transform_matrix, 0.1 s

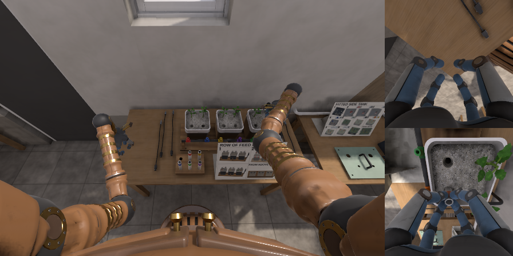R 737 -538 221, 1 0 -100, 71 -70 1, 13, tips 0 -16 178, 17 0 178, 0 17 178, -16 0 178. L 548 437 197, 0 0 -100, 0 -100 0, 40, tips 0 30 179, 30 0 179, 0 -30 179, -30 0 179. Base. Head 0 57. Camera 105 1 1116, 54 0 -84, 0 -100 0
right matrix: 0.703 0.712 0.010 0.737 0.712 -0.703 0.000 -0.538 0.007 0.007 -1.000 0.221; gripper: 0.013; thumb: 0.000 -0.016 0.178; index: 0.017 0.000 0.178; middle: 0.000 0.017 0.178; ring: -0.016 0.000 0.178
left matrix: 1.000 0.000 -0.001 0.548 0.000 -1.000 -0.001 0.437 -0.001 0.001 -1.000 0.197; gripper: 0.040; thumb: 0.000 0.030 0.179; index: 0.030 0.000 0.179; middle: 0.000 -0.030 0.179; ring: -0.030 0.000 0.179
base: 0.000 0.000 0.000
head: 0.000 0.999

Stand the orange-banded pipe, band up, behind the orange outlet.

right matrix: 0.702 0.712 0.008 0.736 0.712 -0.702 0.003 -0.537 0.008 0.004 -1.000 0.218; gripper: 0.010; thumb: 0.000 -0.017 0.178
left matrix: 1.000 0.000 -0.001 0.548 0.000 -1.000 0.000 0.436 -0.001 0.000 -1.000 0.197; gripper: 0.041; thumb: 0.000 0.031 0.179
